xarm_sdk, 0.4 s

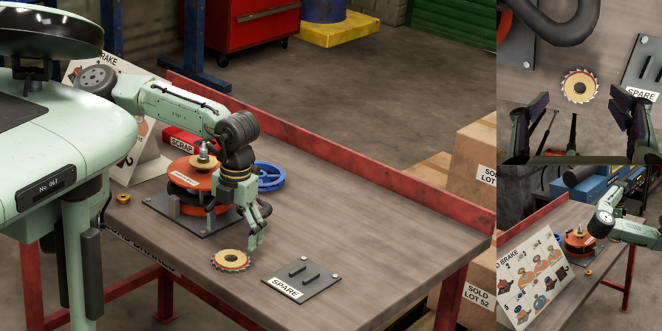R 512 -185 69, 3 1 -100, 0 -100 -1, 98. Base. Camera -752 -965 1009, 76 45 -46, 53 -84 5
arm.set_servo_cartesian([511.9, -184.8, 69.5, -179.7, -1.4, -0.2])
arm.set_gripper_position(693)
base.move(0.0, 0.0, 0.0)

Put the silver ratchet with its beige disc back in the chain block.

arm.set_servo_cartesian([508.9, -186.6, 44.1, -180.2, 0.0, -0.7])
